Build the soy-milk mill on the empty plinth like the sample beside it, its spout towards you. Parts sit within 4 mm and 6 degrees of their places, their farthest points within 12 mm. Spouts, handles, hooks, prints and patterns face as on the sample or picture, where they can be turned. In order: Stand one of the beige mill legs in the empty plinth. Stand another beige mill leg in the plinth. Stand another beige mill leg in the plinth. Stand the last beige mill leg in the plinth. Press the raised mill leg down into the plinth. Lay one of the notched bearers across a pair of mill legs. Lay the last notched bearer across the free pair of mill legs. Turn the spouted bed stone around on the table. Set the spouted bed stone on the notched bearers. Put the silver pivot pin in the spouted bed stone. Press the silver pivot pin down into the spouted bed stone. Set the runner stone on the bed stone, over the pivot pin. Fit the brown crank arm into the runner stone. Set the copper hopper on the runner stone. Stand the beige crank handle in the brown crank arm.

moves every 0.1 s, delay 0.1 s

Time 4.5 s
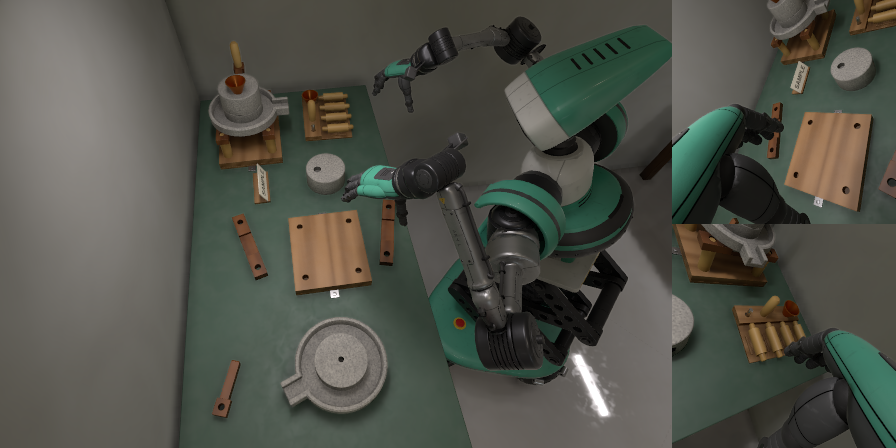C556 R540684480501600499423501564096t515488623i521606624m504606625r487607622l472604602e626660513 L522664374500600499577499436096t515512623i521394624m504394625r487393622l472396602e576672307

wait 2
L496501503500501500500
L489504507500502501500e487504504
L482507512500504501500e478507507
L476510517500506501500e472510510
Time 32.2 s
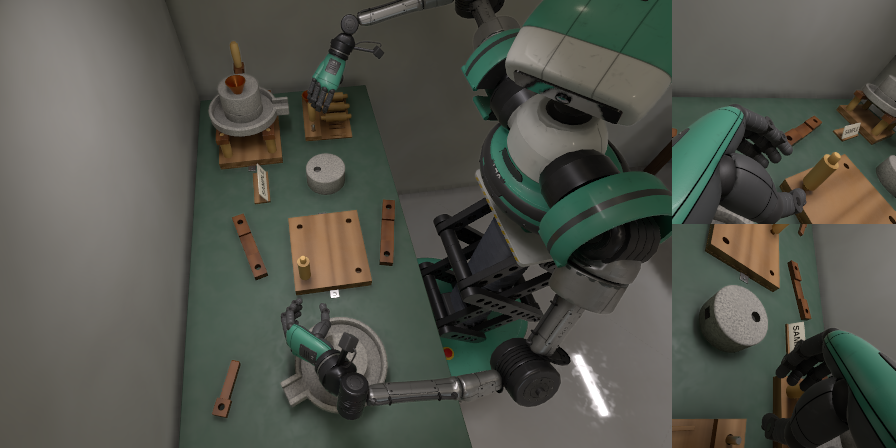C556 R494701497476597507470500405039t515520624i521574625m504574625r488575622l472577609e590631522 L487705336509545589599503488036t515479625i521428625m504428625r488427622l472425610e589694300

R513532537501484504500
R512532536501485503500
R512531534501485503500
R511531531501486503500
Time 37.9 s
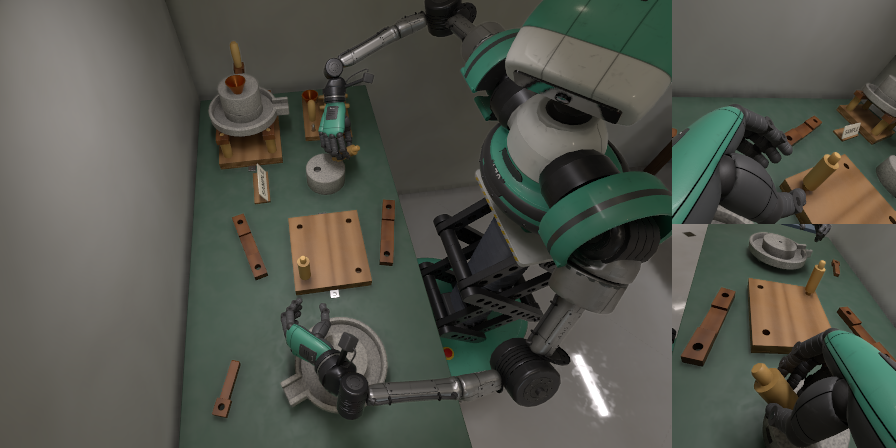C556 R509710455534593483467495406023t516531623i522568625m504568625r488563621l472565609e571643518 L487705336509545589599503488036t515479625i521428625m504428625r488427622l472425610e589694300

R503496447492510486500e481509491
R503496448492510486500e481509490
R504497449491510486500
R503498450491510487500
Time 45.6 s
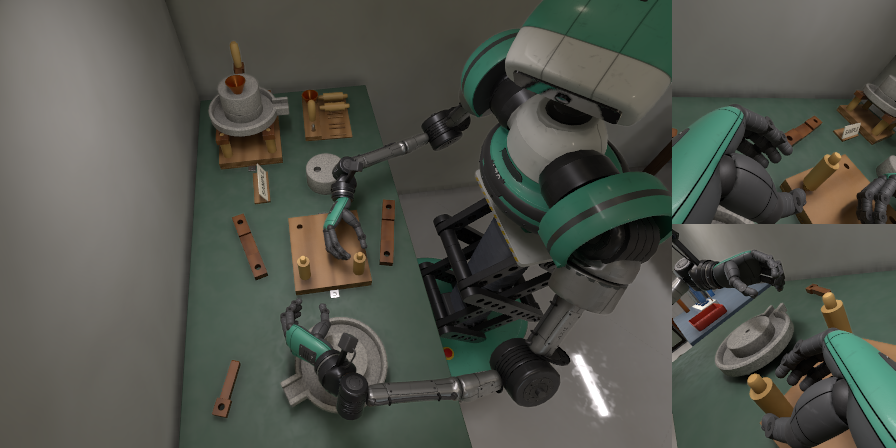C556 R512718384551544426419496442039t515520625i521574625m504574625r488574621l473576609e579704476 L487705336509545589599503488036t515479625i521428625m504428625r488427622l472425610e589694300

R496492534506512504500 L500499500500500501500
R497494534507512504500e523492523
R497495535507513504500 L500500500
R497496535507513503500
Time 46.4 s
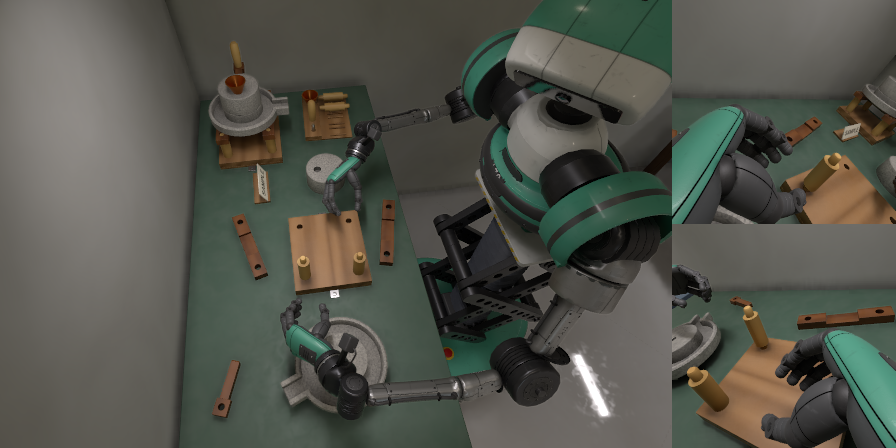C556 R508714411519562424404496473039t515520625i521574625m504574625r488574621l473576609e595697492 L487705336509545589599504488036t515479625i521428625m504428625r488427622l472425610e589694300

R497497536509515501500
R498498537510515501500
R498498538510515501500e522496501
R497499538509515500500e520498497
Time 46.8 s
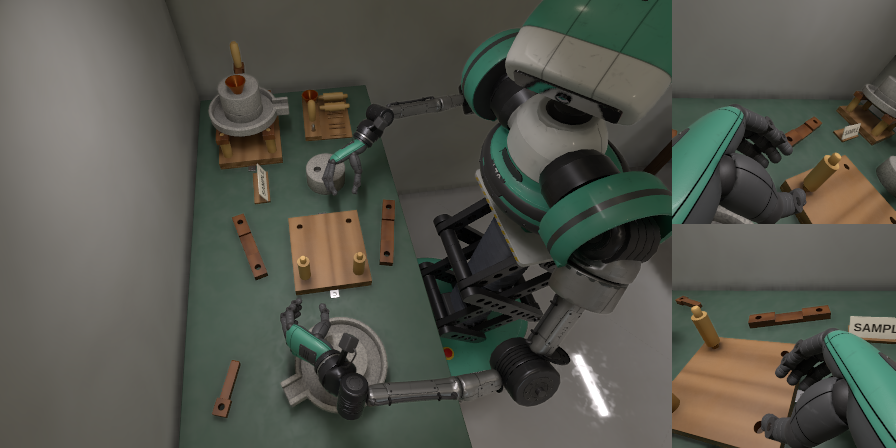C556 R507714427502572431400496493039t515520625i521574625m504574625r488574621l473576609e605693497 L487705336509545589599504488036t515479625i521428625m504428625r488427622l472425610e589694300

R497499538509516499500
R497498538510516499500
R497499539510516498500
R497499539510516497500
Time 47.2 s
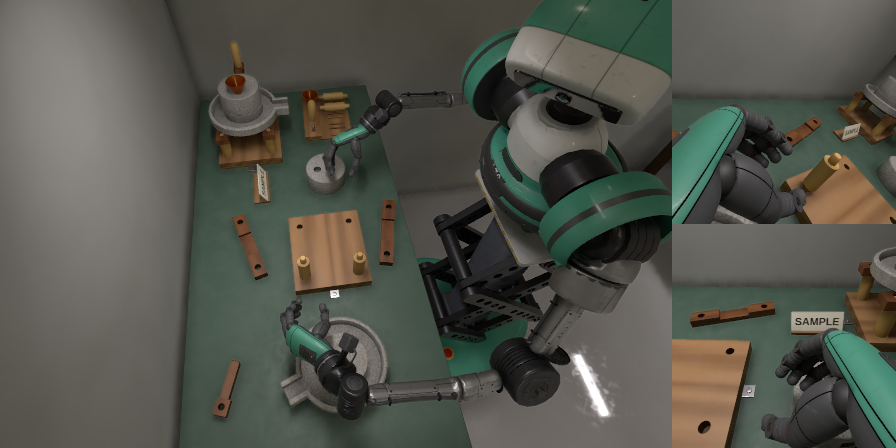C556 R505713443488581442401496515039t515520625i521574625m504574625r488574621l473576609e613692495 L487705336509545589599504488036t515479625i521428625m504428625r488427622l472425610e589694300

R496500539510517497500
R496500539510517497500
R496499540510517496500
R496499540510517495500
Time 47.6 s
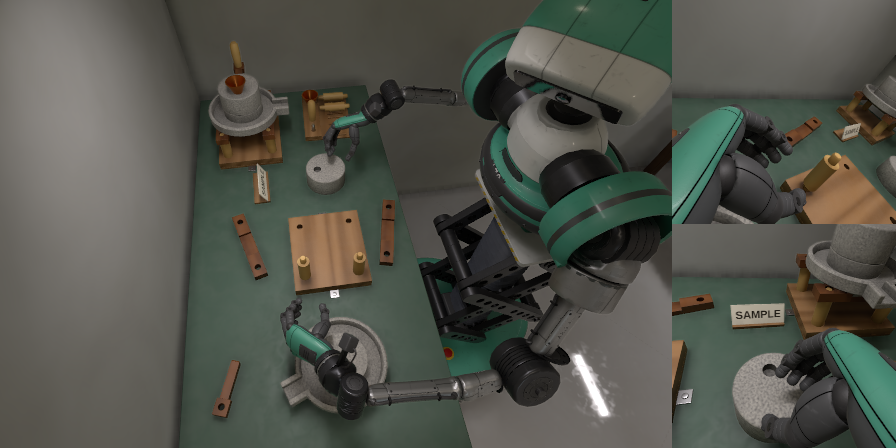C556 R503713460480588457407497538039t515520625i521574625m504574625r488574621l473576609e615693493 L487705336509545589599504488036t515479625i521428625m504428625r488427622l472425610e589694300

R496500540509517494500
R495500539509516494500
R495500539509516494500
R495500539508516493500e482498509
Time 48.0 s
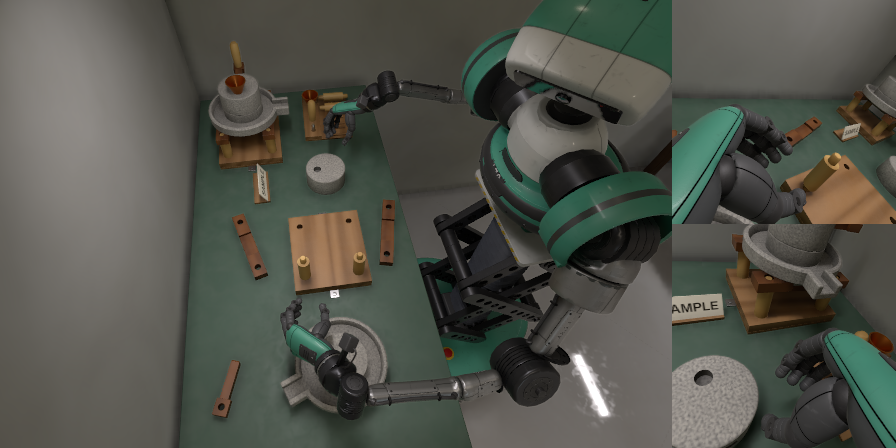C556 R501714477479594474418498558039t515520625i521574625m504574625r488574621l473576609e612693494 L487705336509545589599504488036t515479625i521428625m504428625r488427622l472425610e589694300

R495501538507517493500e481496510
R495501538507516493500
R495502537507516492500
R495502537507516492500
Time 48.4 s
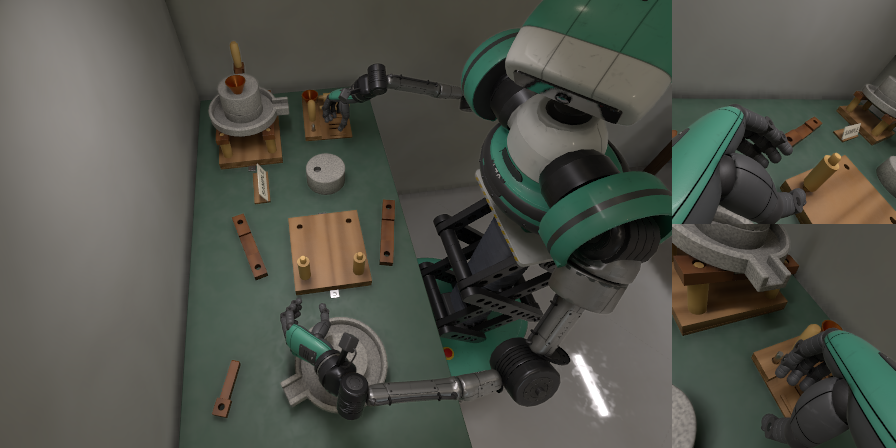C556 R500714493485598488434499575039t515520625i521574625m504574625r488574621l473576609e605692497 L487705336508545589599504488036t515479625i521428625m504428625r488427622l472425610e589694300

R495502537506515492500
R495503537505515492500
R495504536504515492500
R495505536504515492500e476490509
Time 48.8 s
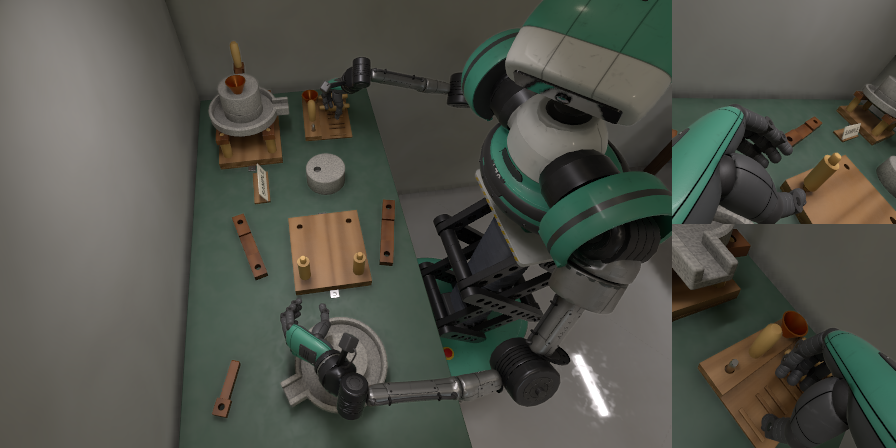C556 R498716509494600498452499587039t515520625i521574625m504574625r488574621l473576609e596691500 L487705336509545589599504488036t515479625i521428625m504428625r488427622l472425610e589694300

R495506535504514491500
R495506535504514491500
R495508535503514492500
R495511534502514492500
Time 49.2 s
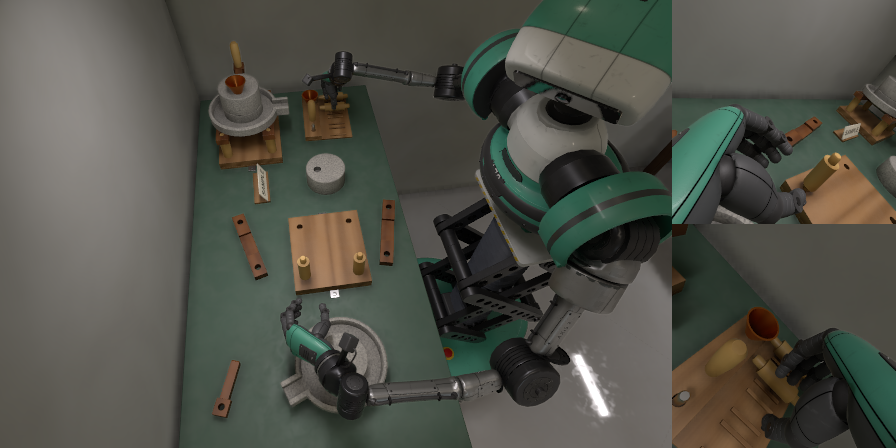C556 R496718524507600503470500595039t515520625i521574625m504574625r488574621l473576609e586687503 L487705336509545589599504488036t515479625i521428625m504428625r488427622l472425610e589694300

R496516532502513492500
R496519528501511493500
R497519519501507496500
R498516510501504498500
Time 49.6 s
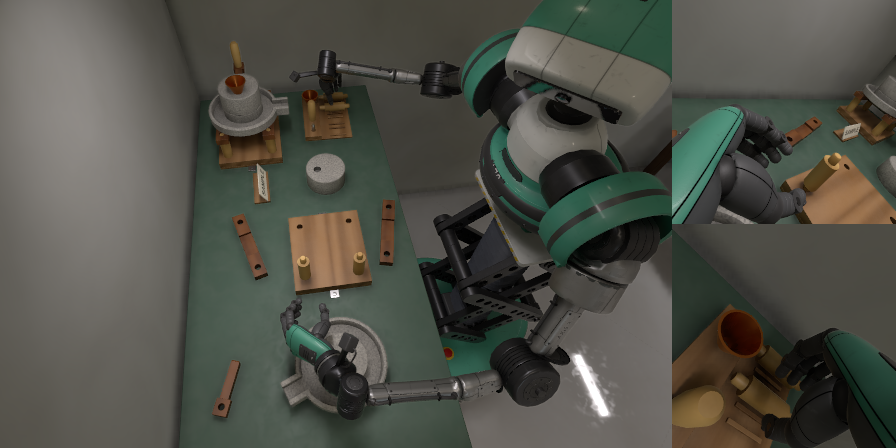C556 R495725536518598502487501599039t515520625i521574625m504574625r488574621l473576609e575684502 L487705336509545589599504488036t515479625i521428625m504428625r488427622l472425610e589694300

R500510503
hold
hold
R500499500
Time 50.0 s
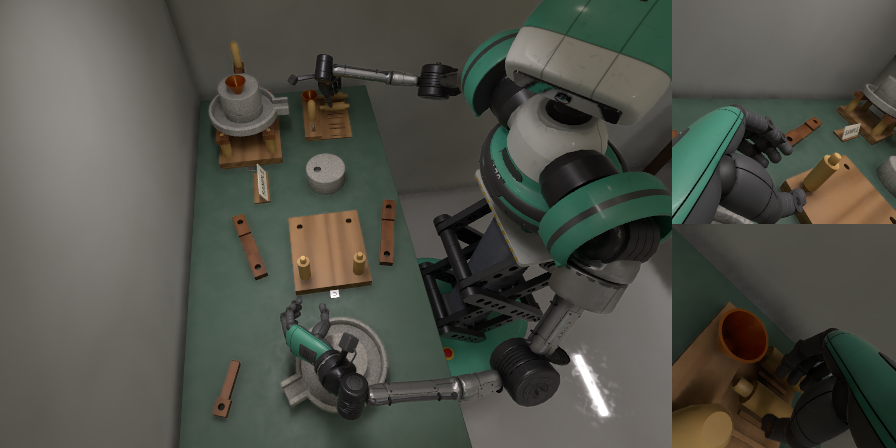C556 R495729538520598502489500599039t515520625i521574625m504574625r488574621l473576609e573685501 L487705336509545589599504488036t515479625i521428625m504428625r488427622l472425610e589694300

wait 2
R500504500
R501509500
R501514500
R501516500
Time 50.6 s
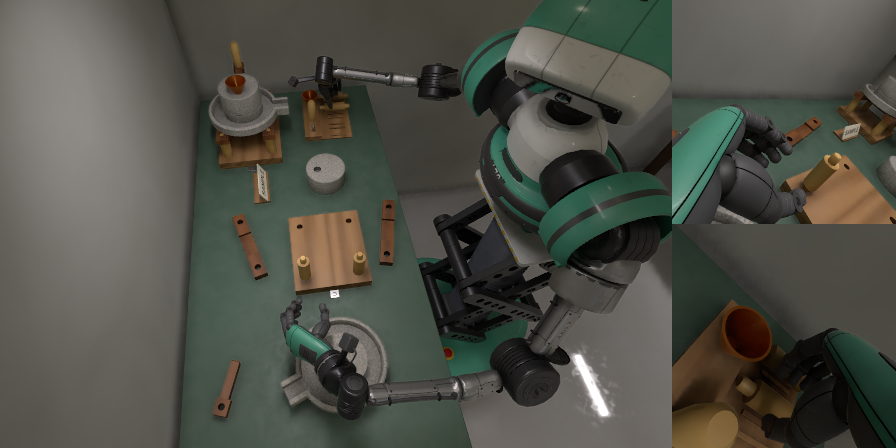C556 R495731538519598502489500599039t515520625i521574625m504574625r488574621l473576609e573685501 L487705336509545589599504488036t515479625i521428625m504428625r488427622l472425610e589694300

R501514500499500500500
R501511500
R500507500
Rm500501501
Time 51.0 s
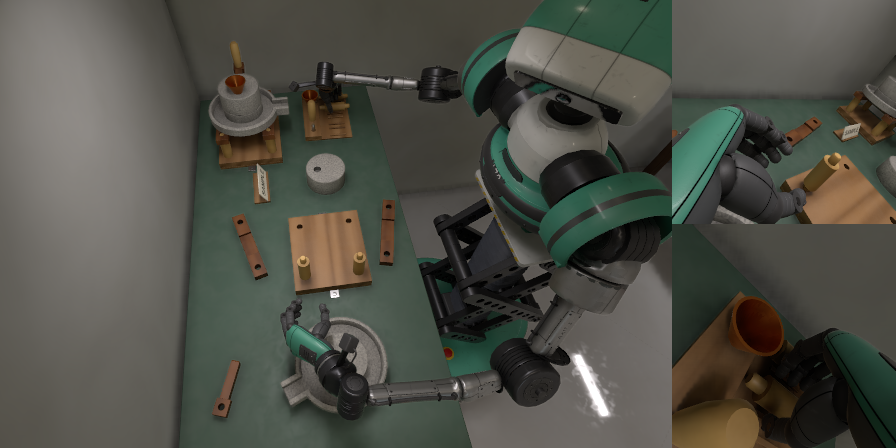C556 R495736538519598502489500599038t515520625i521574625m504572624r488574621l473576609e573686500 L487705335508545589599504488036t515479625i521428625m504428625r488427622l472425610e589694300

hold
Rt500504500i500497500m500500501r500498500l500498500
Rt500506500i500492500m500497501r500492500l500492500
R501502500i500490500m500497501r500490500l500490500
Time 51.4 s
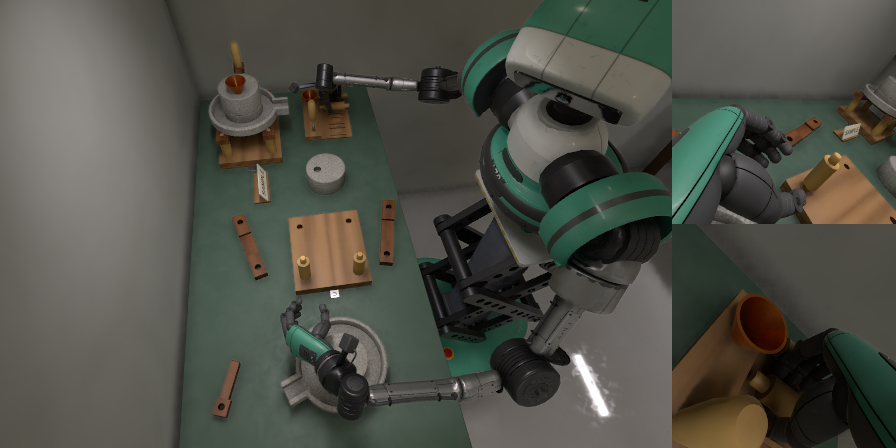C556 R495736538519598502489500599035t515522625i521572625m504570625r488573621l473575609e573687499 L487705336509545589599504488036t515479625i521428625m504428625r488427622l472425610e589694300

Rt500505500i500495500m500496501r500495500l500495500
Rt500501500i500499500m501500500r500495500l500495500
Rt501518495i499492497m500496498
Rt504534487i499483494m500492496
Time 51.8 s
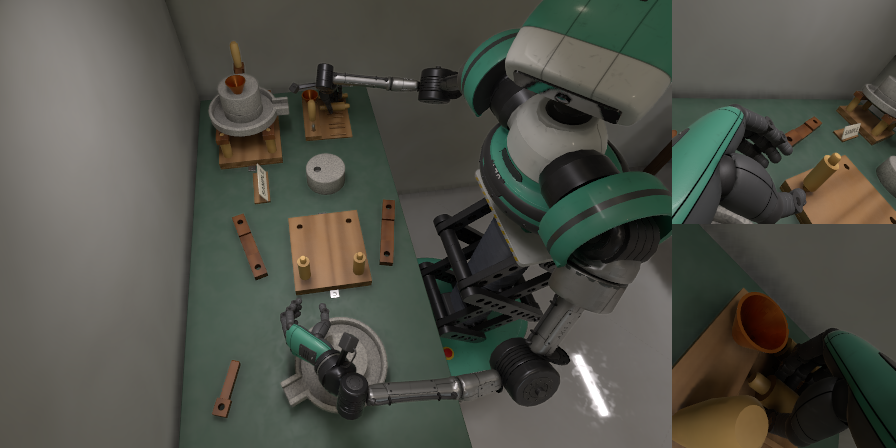C556 R495737538520598501489501599027t515525625i521567626m504567626r488565622l472566609e573687499 L487705336509545589599504488036t515479625i521428625m504428625r488427622l472425610e589694300

Rt505544478i499477491m500488495r500494498
Rt505541480i499476491r500493498
Rt504541479i499474490m501487495l500498500
Rt504540480r501493498
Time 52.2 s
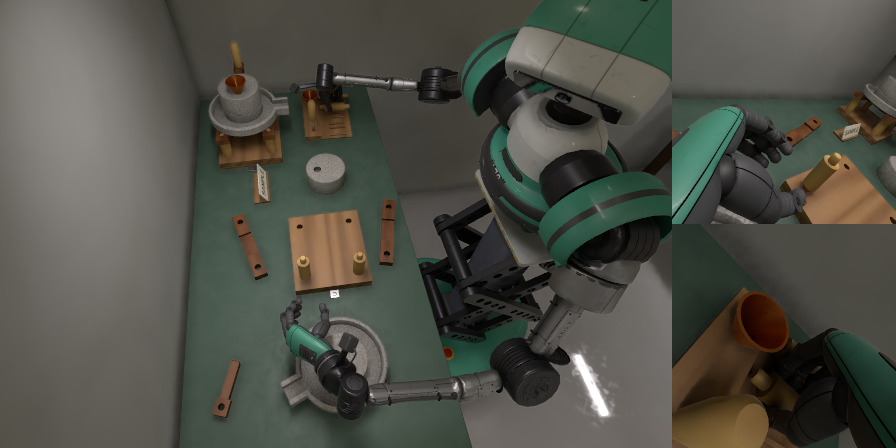C556 R495737538520598501489501599023t516529624i521567625m504566625r487564622l472564609e573687499 L487705336509545589599504488036t515479625i521428625m504428625r488427622l472425610e589694300

Rt503538482i499476491m500488496
Rt502535485i498478492m500489496r501494498
R500499500t500530488i498482494m500491497r500495498
R500493500t500527490i500483495m501492497r500496499
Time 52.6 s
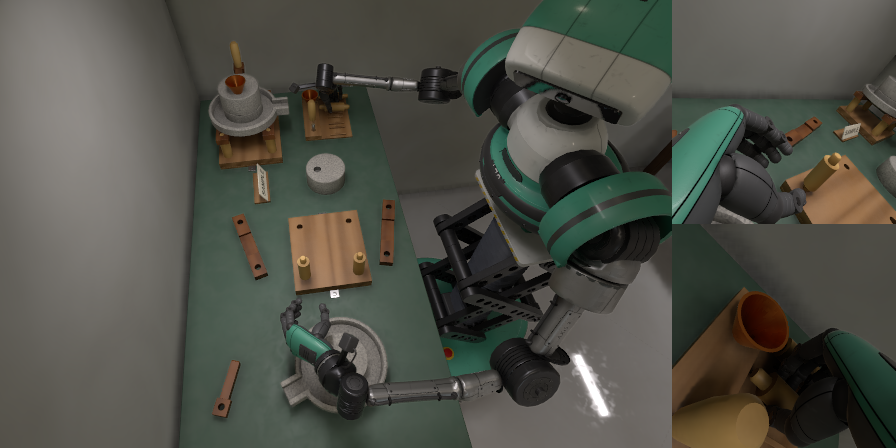C556 R495737537520598501489501599023t517528624i520567625m504566625r488563621l472563609e573687499 L487705336509545589599504488036t515479625i521428625m504428625r488427622l472425610e589694300

R500485500t499524491i500484495m501493497r500497499
R500472498500499501500t499523492e503492509
R500461494500498503500t498522493m500493498
R499453485500496506500t499526491i500483495
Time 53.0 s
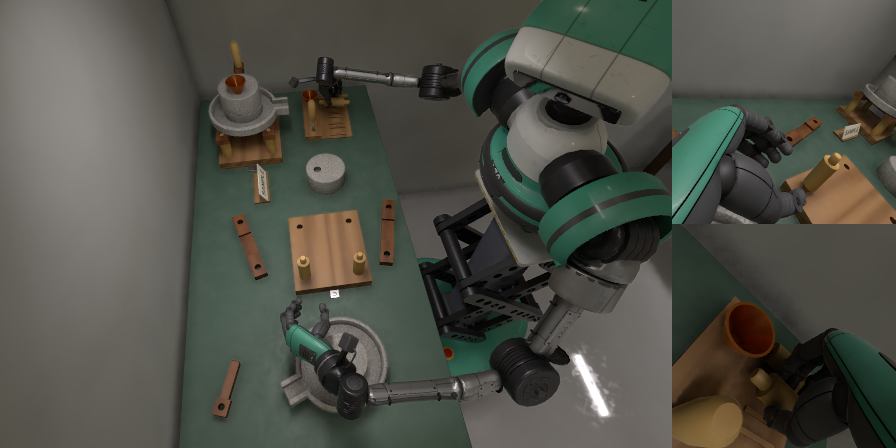C556 R495729537518598502488501599024t516528624i521567625m504566625r487563621l472563609e574685501 L487705336509545589599504488036t515479625i521428625m504428625r488427622l472425610e589695300

R498453474499494509500t500529489i500482494m500492497r501496499
R497459465498491512500t501530488
R497467459497489514500t500529489
R496476456496489515500
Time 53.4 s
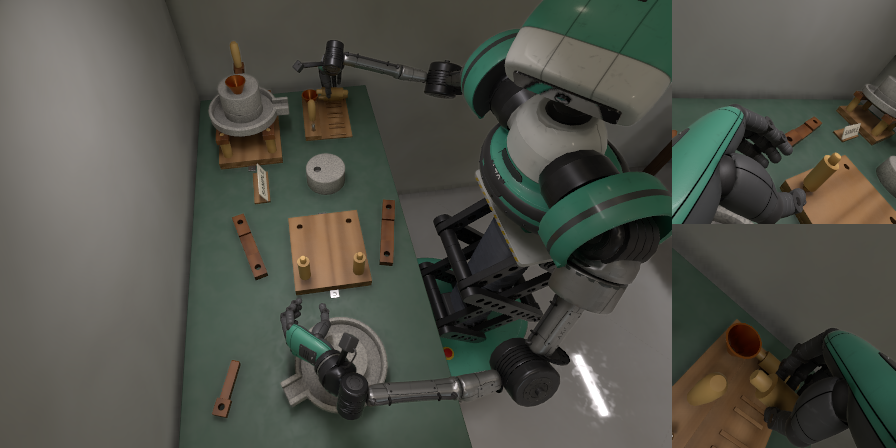C556 R493711526504600502478499598024t516528624i521566625m504566625r488564622l472563609e579685503 L487705336509545589599504488036t515479625i521428625m504428625r488427622l472425610e589695300

R496483455496489515500e516512492
R495489455495488515500
R496492455495488515500t500528490i499484495
R496495456494488515500
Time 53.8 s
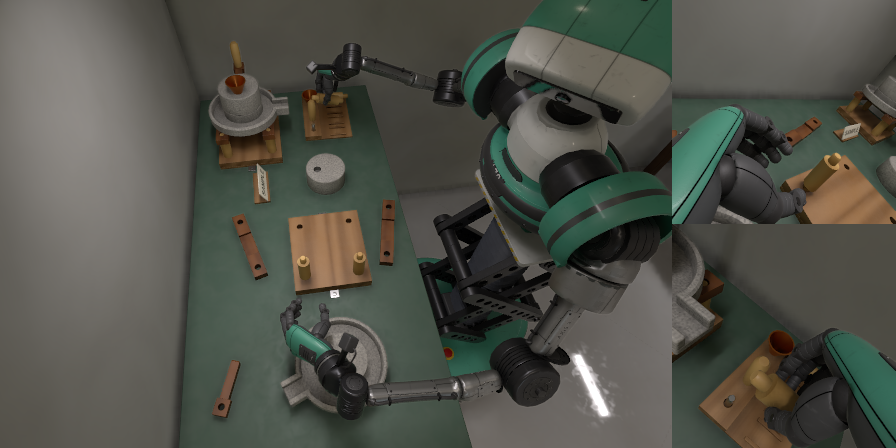C556 R491704507483598495463498593024t515527624i521566625m504566625r488564622l472563609e585690500 L487705336509545589599504488036t515479625i521428625m504428625r488427622l472425610e589694300

R495497456494488514500
R495499456493488514500e517512487
R495500456492489514500e518511487
R495502457491489514500
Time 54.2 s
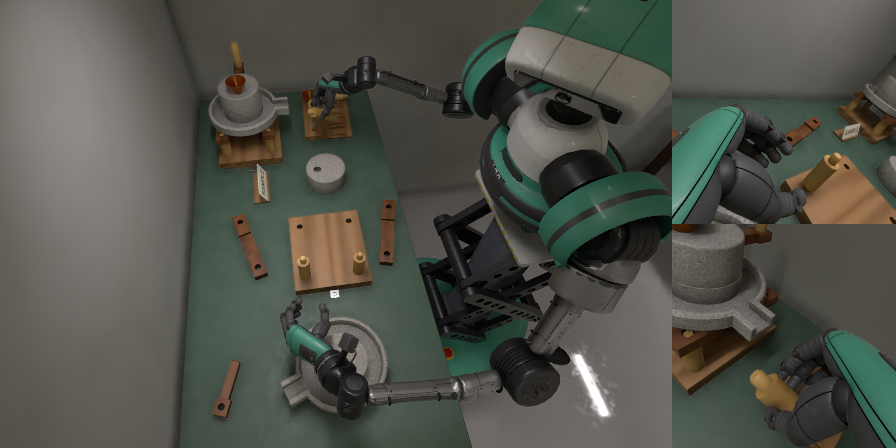C556 R488703488465592482448497586024t515527624i521566625m504566625r488564622l472563609e592696494 L487705336509545589599504488036t515479625i521428625m504428625r488427622l472425610e589694300

R495502457491488514500
R495503457491488513500
R494504457490488513500
R494505458490489512500e514507487
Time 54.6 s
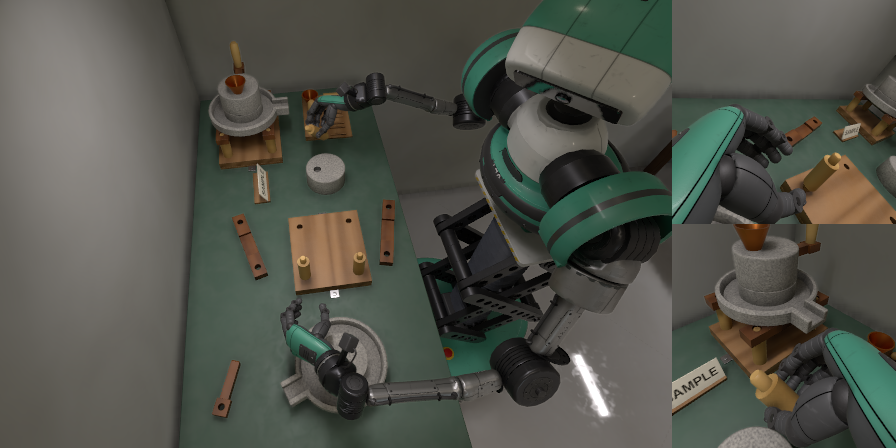C556 R485704470453581465436496577024t515527624i521566625m504566625r488564622l472563609e599700488 L487705336509545589599504488036t515479625i521428625m504428625r488427622l472425610e589694300

R494506459489489512500e512505489
R494506459489489511500
R495506460489489510500
R494506461489489509500
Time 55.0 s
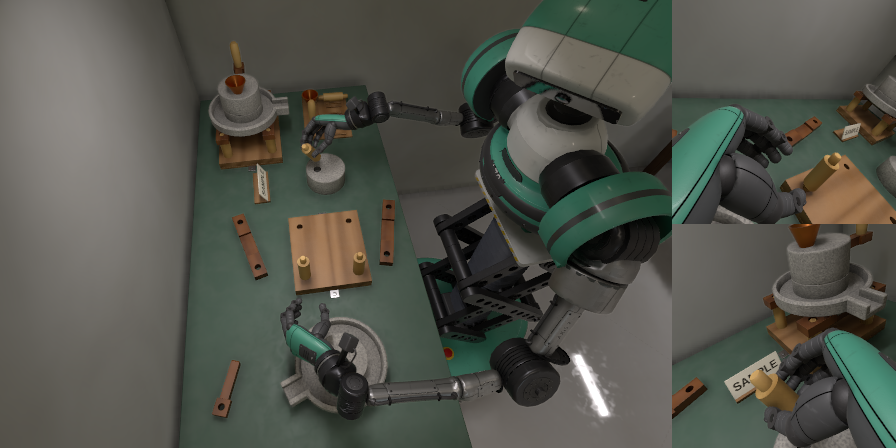C556 R482705452448566446425495566024t515527624i521566625m504566625r488564622l472563609e604703483 L487705336509545589599504488036t515479625i521428625m504428625r488427622l472425610e589694300

R494507463489490509500
R494506463489490509500
R494506464489490508500
R494507465489490507500
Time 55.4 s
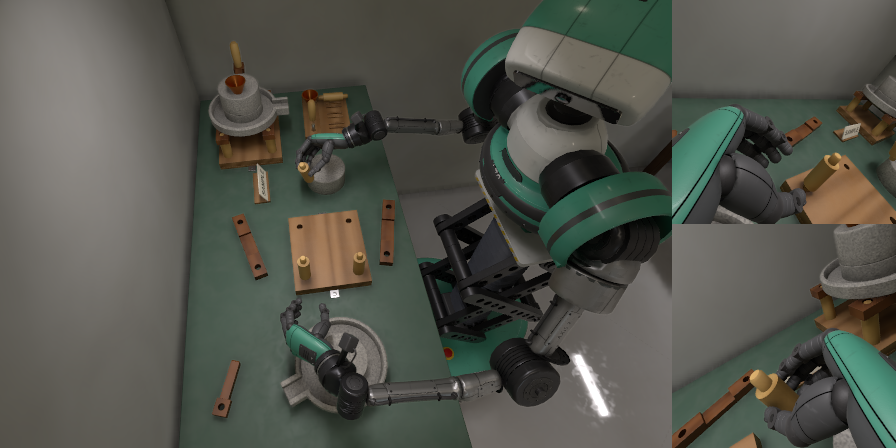C556 R480707436449549429417495556024t515527624i521566625m504566625r488564622l472563609e605704479 L487705336509545589599504488036t515479625i521428625m504428625r488427622l472425610e589694300

R494508466489491506500
R494509467489491506500
R494510469490491506500
R494511470491492505500
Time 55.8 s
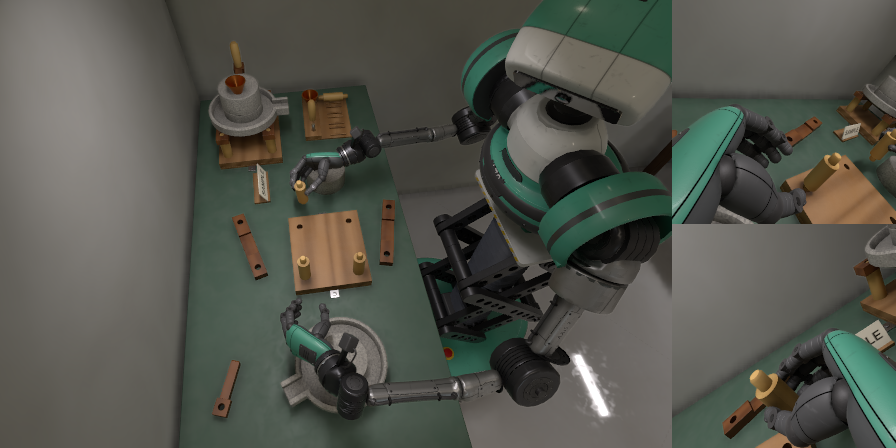C556 R478710421456533416411495545024t515527624i521566625m504566625r488564622l472563609e600705479 L487705336509545589599504488036t515479625i521428625m504428625r488427622l472425610e589694300

R495512472491493504500t499527490r500495498
R496513480493494503500
R498513489496496502500
R499508495
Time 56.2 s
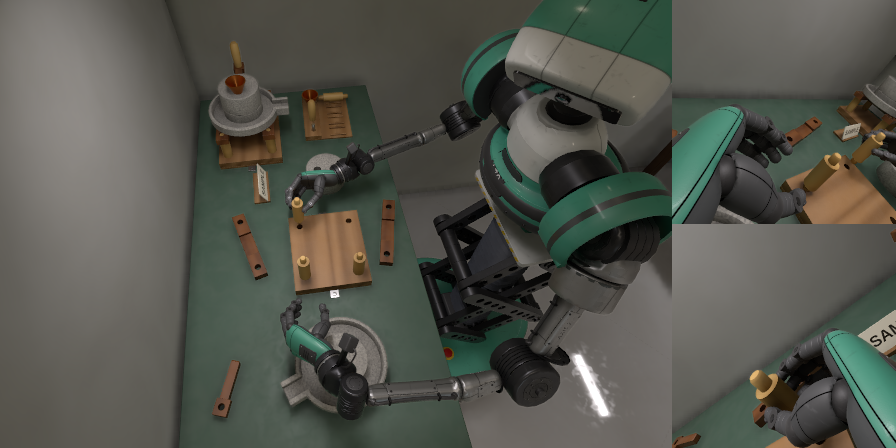C556 R476715411462520410407494537024t515527624i521566625m504566625r487563621l472563609e592704482 L487705336509545589599504488036t515479625i521428625m504428625r488427622l472425610e589694300

hold
hold
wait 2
R500501501500500499500
R500504501500500498500
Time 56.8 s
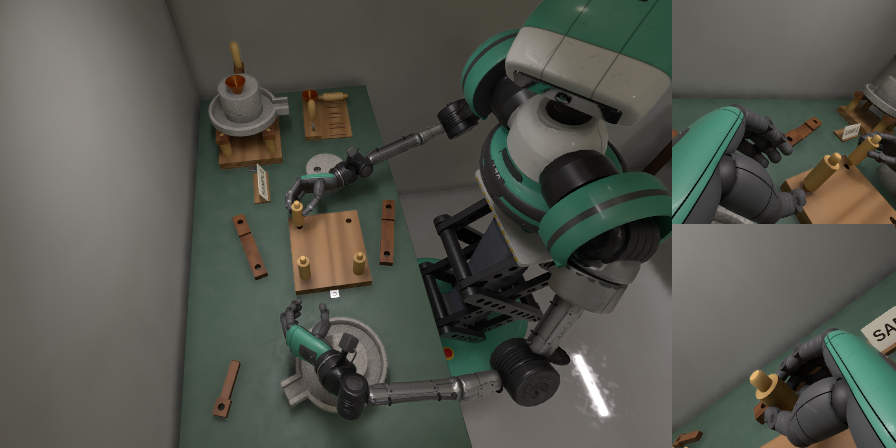C556 R476716410463520409407494537024t515527624i521566625m504566625r487563621l472563609e590703483 L487705336509545589599504488036t515479625i521428625m504428625r488427622l472425610e589694300

R500507501500500498500
R500509501
R500510501500500499500
R500511500
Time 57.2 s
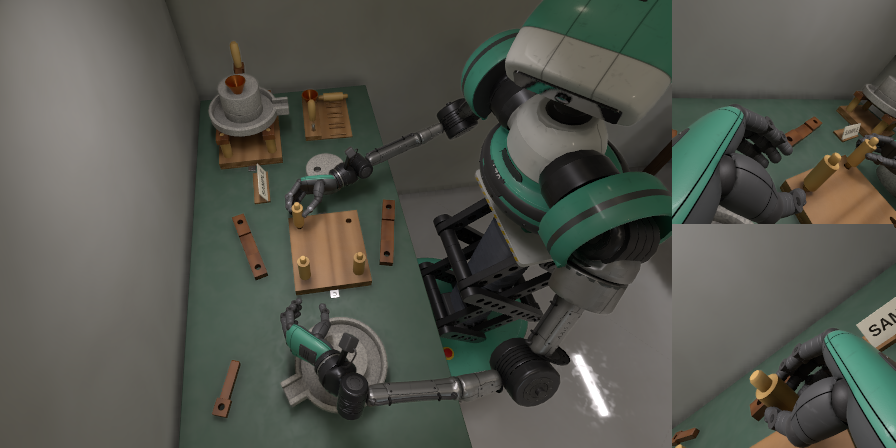C556 R476719410463520409407496537024t515527624i521566625m504566625r487563621l472563609e590703483 L487705336509545589599504488036t515479625i521428625m504428625r488427622l472425610e589694300

R500512500
R500513500
hold
R501506500
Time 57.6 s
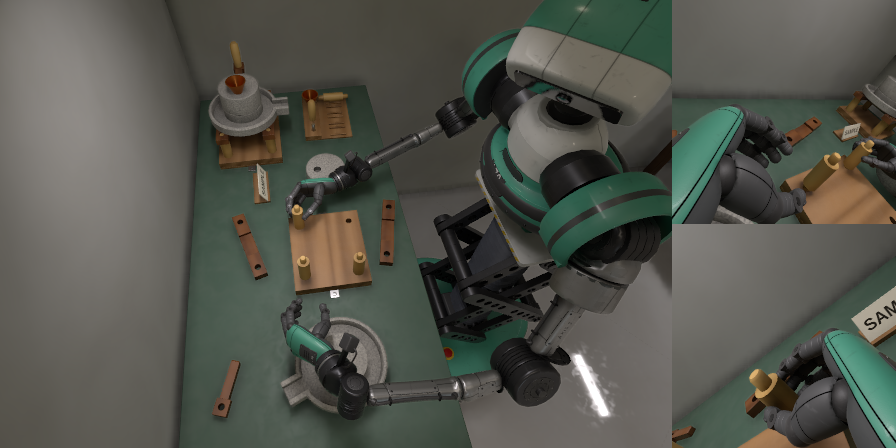C556 R476722410463520409407496537024t516527624i521566625m504566625r487563621l472563609e589702484 L487704336508545589599504488036t515479625i521428625m504428625r488427622l472425610e589694300

hold
hold
R501506500501500500500
R501508499
